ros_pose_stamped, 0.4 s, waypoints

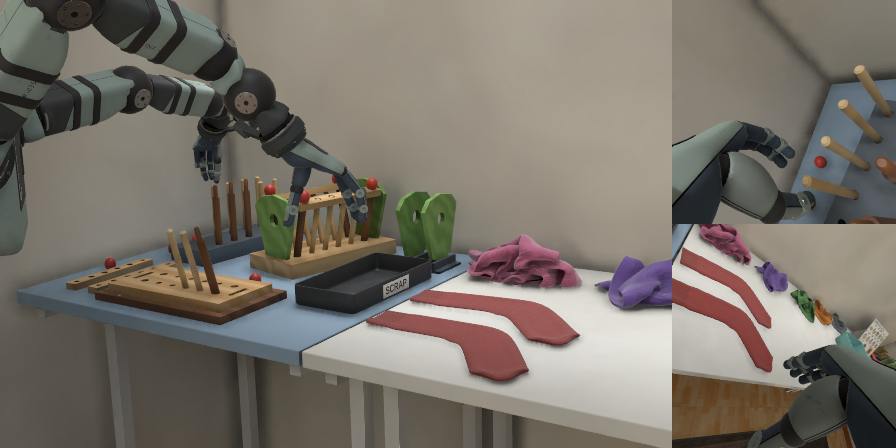R 542 -237 254, 0 0 -100, 100 1 0, 81, tips 13 -10 103, 18 89 104, 3 90 105, -11 90 102. L 507 679 175, 0 0 -100, 23 -97 0, 36, tips 13 -15 104, 20 -64 105, 6 -64 105, -8 -33 55. Base. Camera 227 -1532 531, 24 95 -21, 97 -26 -4
right_pose: {position: {x: 0.5416, y: -0.2373, z: 0.2537}, orientation: {x: -0.704, y: -0.710, z: 0.001, w: 0.001}}
right_gripper: {position: 0.0806}
right_thumb: {thumb_x: 0.0125, thumb_y: -0.0103, thumb_z: 0.1033}
right_index: {index_x: 0.0178, index_y: 0.0890, index_z: 0.1043}
right_middle: {middle_x: 0.0033, middle_y: 0.0896, middle_z: 0.1053}
right_ring: {ring_x: -0.0105, ring_y: 0.0899, ring_z: 0.1022}
left_pose: {position: {x: 0.5071, y: 0.6788, z: 0.1752}, orientation: {x: -0.993, y: -0.116, z: 0.001, w: 0.002}}
left_gripper: {position: 0.0363}
left_thumb: {thumb_x: 0.0127, thumb_y: -0.0147, thumb_z: 0.1043}
left_index: {index_x: 0.0201, index_y: -0.0637, index_z: 0.1051}
left_middle: {middle_x: 0.0055, middle_y: -0.0635, middle_z: 0.1051}
left_ring: {ring_x: -0.0084, ring_y: -0.0334, ring_z: 0.0552}
base: {forward: 0.0000, left: 0.0000, turn_left: 0.000}

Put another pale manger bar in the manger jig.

right_pose: {position: {x: 0.5416, y: -0.2381, z: 0.2534}, orientation: {x: -0.707, y: -0.707, z: 0.001, w: 0.000}}
left_pose: {position: {x: 0.5073, y: 0.6770, z: 0.1415}, orientation: {x: -0.993, y: -0.121, z: -0.001, w: 0.002}}
left_gripper: {position: 0.0221}
left_thumb: {thumb_x: 0.0127, thumb_y: -0.0220, thumb_z: 0.1044}
left_index: {index_x: 0.0201, index_y: -0.0560, index_z: 0.1051}
left_middle: {middle_x: 0.0055, middle_y: -0.0550, middle_z: 0.1051}
left_ring: {ring_x: -0.0084, ring_y: -0.0341, ring_z: 0.0541}
base: {forward: -0.0001, left: -0.0001, turn_left: 0.000}
